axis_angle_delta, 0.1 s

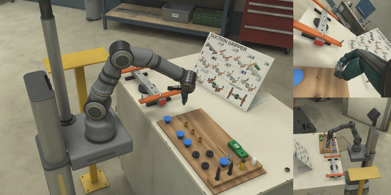R 479 -23 1008, 0 -1 -100, 59 80 -1, 19, tips 13 23 104, 20 55 106, 5 54 105. Base. Camera -215 -1050 1885, 35 74 -57, 90 -43 1

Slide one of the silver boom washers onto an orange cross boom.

position: -0.7 6.9 0.2; rotation: 0.08 -0.04 1.00 5.5; gripper: 0.4; thumb: 0.2 1.4 -0.4; index: -0.1 -0.8 -0.2; middle: 0.0 -0.6 -0.2
base: 0.0 0.0 0.0
